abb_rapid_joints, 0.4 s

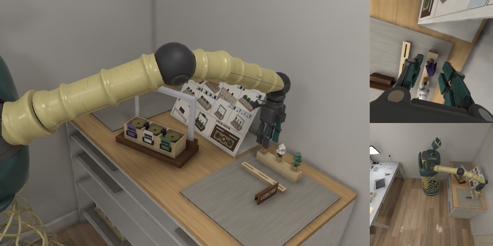R joints 119 31 19 59 -35 -65 -92, 929 -519 116, 0 0 -100, 100 0 0, 48. Torso joints 630. Base. Camera -118 -1201 915, 57 63 -53, 76 -65 4
MoveAbsJ [119.5,31.1,18.7,58.6,-34.9,-65.4,-92.0], vmax, fine, tool0;
g_MoveTo 47.7;
Set_torso [629.5];
Set_base [0.0,0.0,0.0];

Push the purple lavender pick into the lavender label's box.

MoveAbsJ [118.5,31.1,18.7,58.7,-34.9,-64.2,-91.9], vmax, fine, tool0;
Set_base [-0.1,0.0,0.0];
